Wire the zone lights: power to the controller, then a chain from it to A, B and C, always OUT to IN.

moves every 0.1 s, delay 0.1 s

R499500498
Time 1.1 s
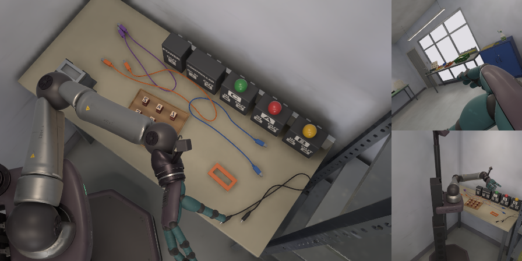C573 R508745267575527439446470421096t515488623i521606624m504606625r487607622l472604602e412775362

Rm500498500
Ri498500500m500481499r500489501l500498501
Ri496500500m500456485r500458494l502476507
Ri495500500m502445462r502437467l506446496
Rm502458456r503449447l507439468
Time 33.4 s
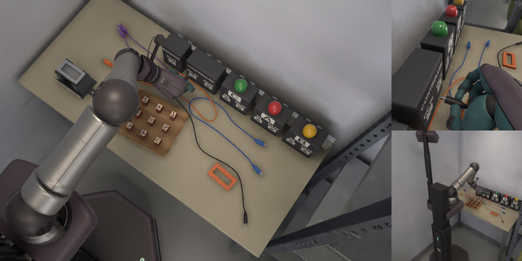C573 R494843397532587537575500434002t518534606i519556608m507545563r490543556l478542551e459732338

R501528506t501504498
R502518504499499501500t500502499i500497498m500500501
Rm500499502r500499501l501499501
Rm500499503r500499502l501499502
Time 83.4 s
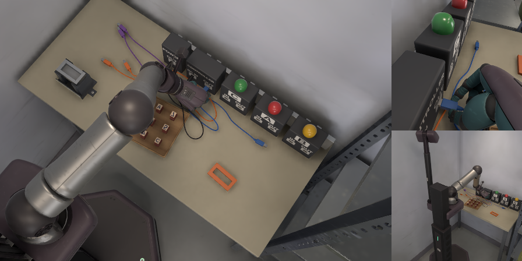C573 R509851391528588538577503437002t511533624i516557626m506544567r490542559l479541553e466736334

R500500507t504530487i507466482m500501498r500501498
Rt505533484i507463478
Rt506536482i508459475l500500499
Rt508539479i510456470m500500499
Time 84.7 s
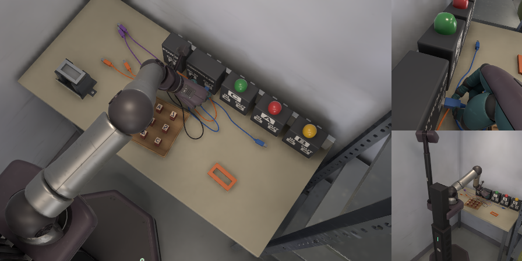C573 R509851393528589537577502436000t506540622i515561626m506545563r490543556l478542551e466737335

R499499514t510531484i511450467r500500499
R499499514
Rt515532482i511451471
hold
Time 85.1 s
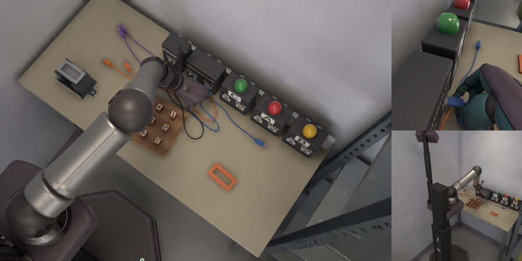C573 R509850394528589536576502436000t503543620i515564627m506545563r490543556l478542551e466738336

hold
R500500510
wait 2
R499500511
R498501512
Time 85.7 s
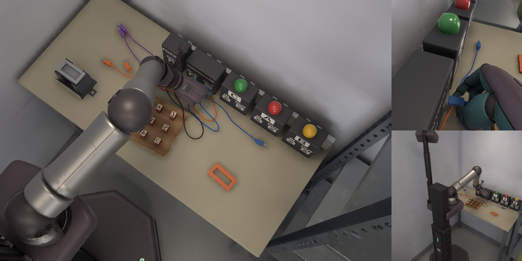C573 R509850395528589536576502436000t504545619i515566627m506545563r490543556l478542551e466738336

R498501514
R498501515
hold
hold
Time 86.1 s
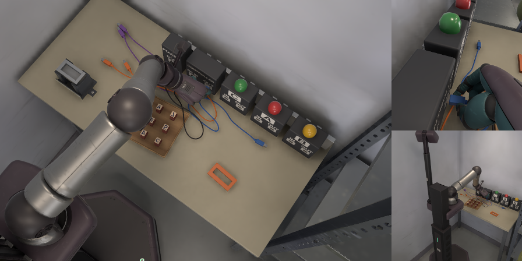C573 R509850395529589536576502435000t504547618i514569627m506545563r490543556l478542551e466739337

Rt515525485i512445470
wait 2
R498501513
R498502514
R497502516
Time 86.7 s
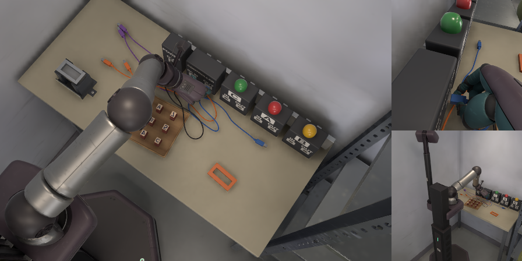C573 R509850396529589536576501435000t504549618i514570627m506545563r490543556l478542551e465739337

R497502516
hold
R498501514
R498501513
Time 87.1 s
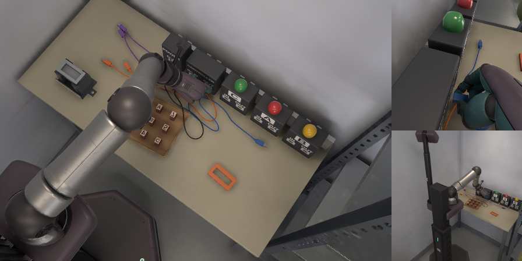C573 R509851397529589536576501435000t505551617i514573627m506545563r490543556l478542551e465740338

Rt514521488
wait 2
R499500507t512515493i511446476r500501500
R500500502t511508497i509452483
R501500497t510504499i507457486
